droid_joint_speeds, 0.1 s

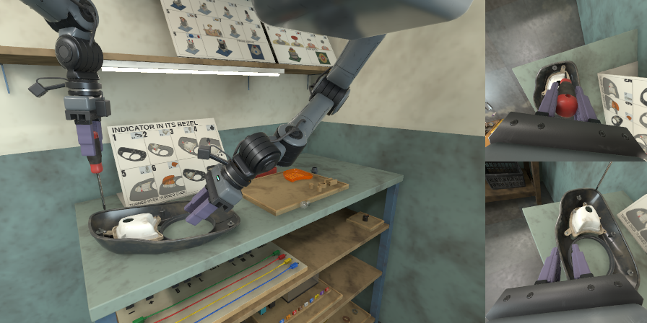R joints 42 12 -117 102 23 -53 -154, 270 161 954, 46 58 -68, 89 -30 34, 25. L joints 95 55 -112 106 -72 -6 23, 461 322 1097, 5 4 -100, 89 -46 3, 32. Torso joints 623. Base. Camera -224 364 1217, 79 -55 -26, -58 -82 -2

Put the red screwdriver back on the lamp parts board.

[-0.04, 0.59, 0.20, 0.37, -0.10, -0.07, 0.30, 0.63, -0.02, 0.13, -0.02, 0.72, 0.50, -0.62, -0.37, 1.00, 0.010, 0.000, 0.000, 0.00]
